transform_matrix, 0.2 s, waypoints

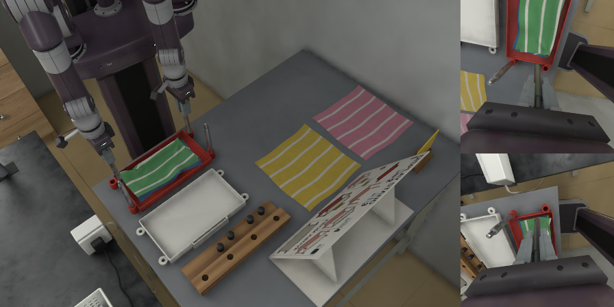R 320 -229 180, 1 1 -100, -99 -12 -1, 15. L 286 49 180, 0 0 -100, -99 -13 0, 15. Base. Camera 1157 -249 1122, -54 27 -80, 54 84 -8
right matrix: 0.124 -0.992 0.007 0.320 -0.992 -0.124 0.006 -0.229 -0.005 -0.008 -1.000 0.180; gripper: 0.015
left matrix: 0.134 -0.991 0.003 0.286 -0.991 -0.134 -0.001 0.049 0.002 -0.003 -1.000 0.180; gripper: 0.015
base: 0.000 0.000 0.000

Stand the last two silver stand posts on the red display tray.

right matrix: 0.124 -0.992 0.003 0.304 -0.992 -0.124 -0.001 -0.243 0.001 -0.003 -1.000 0.172; gripper: 0.000
left matrix: 0.133 -0.991 0.001 0.267 -0.991 -0.133 0.002 0.058 -0.002 -0.001 -1.000 0.172; gripper: 0.000
